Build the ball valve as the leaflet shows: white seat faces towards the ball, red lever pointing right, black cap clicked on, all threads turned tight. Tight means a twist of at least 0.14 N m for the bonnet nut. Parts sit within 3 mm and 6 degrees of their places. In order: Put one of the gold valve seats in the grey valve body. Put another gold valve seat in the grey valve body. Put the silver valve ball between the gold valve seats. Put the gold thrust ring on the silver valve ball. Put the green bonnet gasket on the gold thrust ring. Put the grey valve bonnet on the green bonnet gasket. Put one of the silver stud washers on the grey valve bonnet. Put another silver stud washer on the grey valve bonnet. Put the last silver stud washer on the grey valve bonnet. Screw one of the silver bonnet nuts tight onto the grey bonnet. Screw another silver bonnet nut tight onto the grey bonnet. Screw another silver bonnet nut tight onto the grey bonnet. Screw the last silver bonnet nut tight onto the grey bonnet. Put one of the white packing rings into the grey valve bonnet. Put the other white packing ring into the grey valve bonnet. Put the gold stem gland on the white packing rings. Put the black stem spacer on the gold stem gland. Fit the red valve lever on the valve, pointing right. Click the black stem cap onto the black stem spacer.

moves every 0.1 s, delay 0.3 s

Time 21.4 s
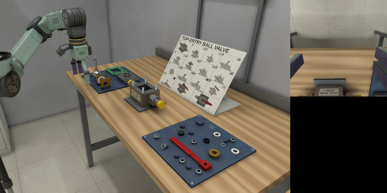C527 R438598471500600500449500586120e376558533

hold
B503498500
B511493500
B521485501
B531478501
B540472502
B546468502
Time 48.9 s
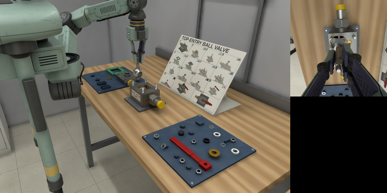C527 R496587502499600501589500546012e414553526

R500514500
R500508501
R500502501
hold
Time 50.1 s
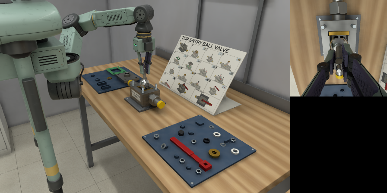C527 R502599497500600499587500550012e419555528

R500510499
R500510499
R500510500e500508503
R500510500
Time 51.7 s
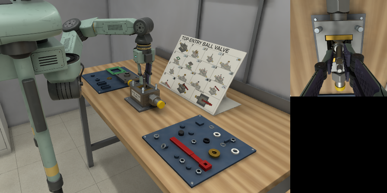C527 R502611497500600499587500550023e418561531

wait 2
R500494501
R499489505500501500509
R495488515500502500500
R490490526500503500500
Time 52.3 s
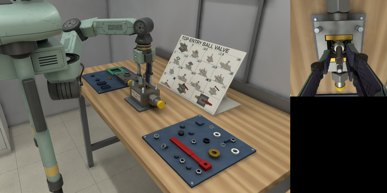C527 R502610497500600499587500550029e418561531

R484493541500504500500
R477497552500505501500
R472501555500506501500
R468504554501506500500e465508493
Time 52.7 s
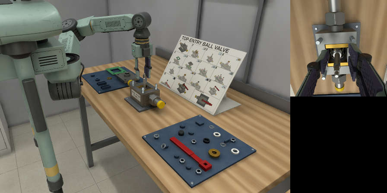C527 R499605506501600499588500547038e415561530

R463505552501506500500e462504489
R459506549501506500500e463499485
R457509546501506500500e464498483
R457509544501506500500
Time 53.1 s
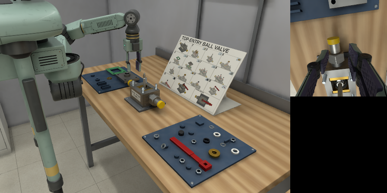C527 R486606529500600499592500539038e400566529

R456511543501506501500
R457514543501506501500e477501486
R461519540501506501500e481501488
R465523536501505501500e485509493
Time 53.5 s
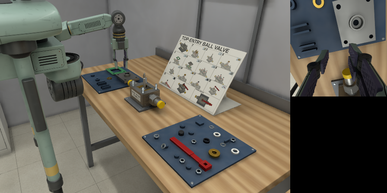C527 R467610549501600499595500530038e385568522

R476528526501504500500
R487528515
R495523506501501500500
R499519501
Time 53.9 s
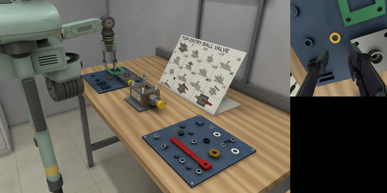C527 R451619566500600499597500523038e377571518

R501511500
hold
hold
hold
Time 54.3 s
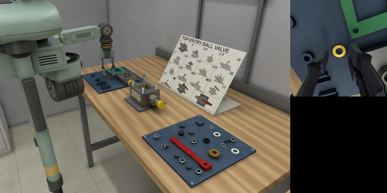C527 R449628568500600500598500521038e374576518

hold
R500505498500494500500
R500509497500489500500
R500510498500492500500
R500508500
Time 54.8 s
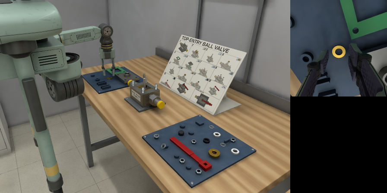C527 R449629568500600500598500522038e374577518

R500506500
R500504500
R500502500
hold
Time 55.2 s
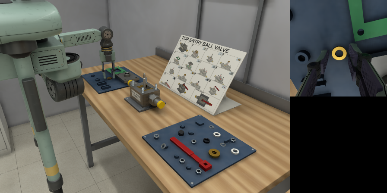C527 R449633567500600500595500531038e374578518

R500500500500500500489
hold
hold
hold
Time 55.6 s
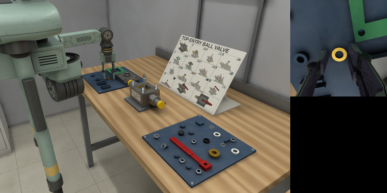C527 R449633567500600500595500531037e373578518

hold
hold
R501489499
R503478496
R509468488
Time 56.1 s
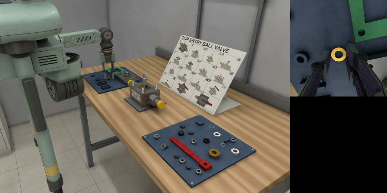C527 R449633567500600500595500531028e373578518

R517464478
R525464467
R530468460
R534471455
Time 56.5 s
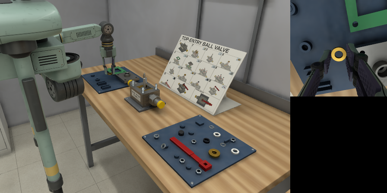C527 R452623564500600501595500531028e374574517

R536474453
R536476452
R535478453e525486508
R536479452e532497515
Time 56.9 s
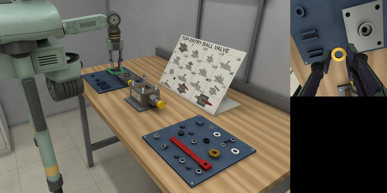C527 R465609546500600501595500531028e380564518

R537480452e536497515
R537482453e541497515
R537482451e544491511
R536486452e543484504
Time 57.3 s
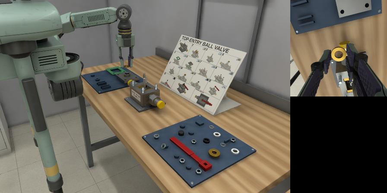C527 R481599525499600501595500531028e391557521

R532491457e541489504
R524499469e534504508
R514507483e521509507
R506511493
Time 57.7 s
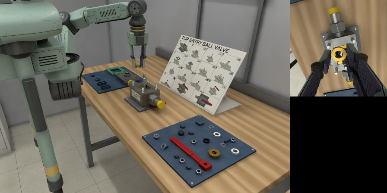C527 R497592504499600501595500531028e409552525

R502510498
R500506500
hold
hold
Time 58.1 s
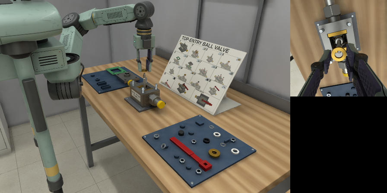C527 R502595497500600501595500531028e420554528

R500500500
hold
R500501500
R500503500
R501505501
R501507501
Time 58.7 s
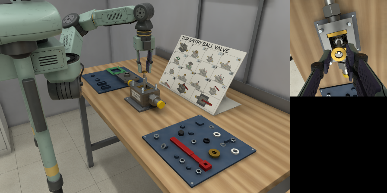C527 R502596497500600500595500531028e420554528

R500510500
R500514500
R500517500
R500518499
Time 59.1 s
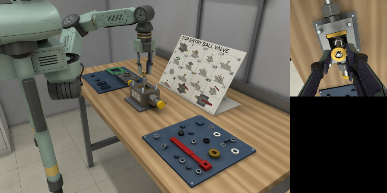C527 R502599498500600500595500531028e420555528

R499517499
R500517500
R500517500
R500517500
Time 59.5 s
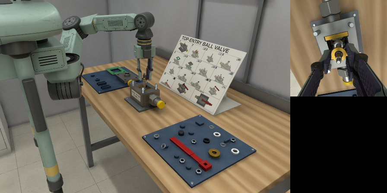C527 R502606497500600500595500531028e419558529

R500514500
R500511500
R500506500
R500503500
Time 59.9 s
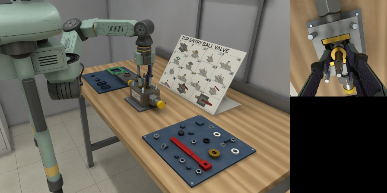C527 R502614497500600500595500531028e419560531

hold
hold
R500500500500500500506
hold
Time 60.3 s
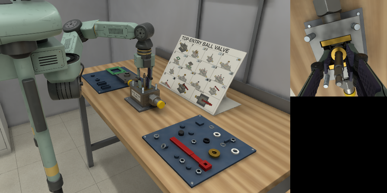C527 R502616497500600500595500531028e419562531

hold
hold
hold
hold
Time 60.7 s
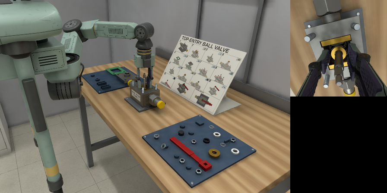C527 R502616497500600500595500531034e419562531

R500492500
R500483502500500500540e499497499
R498479511500499500540
R497479522500498500540
R494482537500497500540
R490486550500497500540
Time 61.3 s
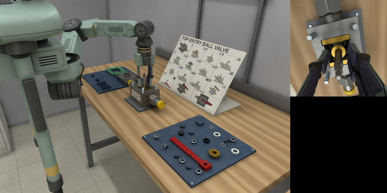C527 R502612498500600500595500531035e419561531

R485491558500497500540
R482494560500496500540
R479496558500496500536e481511500
R475497558501497500500
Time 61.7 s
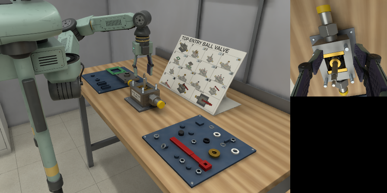C527 R499604513500600500594500535063e412561530

R472499557501497501500
R470500555501496501500e483497493
R469501555501496500500e485492492
R468500554501496500500e488496494
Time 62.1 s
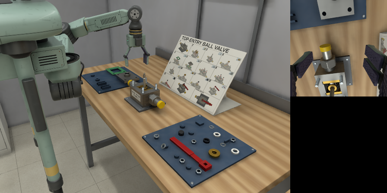C527 R490602538500600499592500540098e403565529

R467501554501497500500
R467504554501497500500
R469508552501496500500
R469514551501496501500
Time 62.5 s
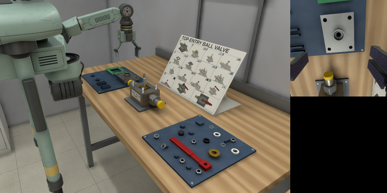C527 R477602562500600499589500545107e397564527

R475525543502497501500
R480536534502498500500
R488542522501498500500
R494543512
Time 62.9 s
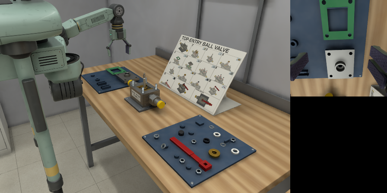C527 R462606585500600499587501549107e397567528

R499536505
R500526501
R500514500
hold
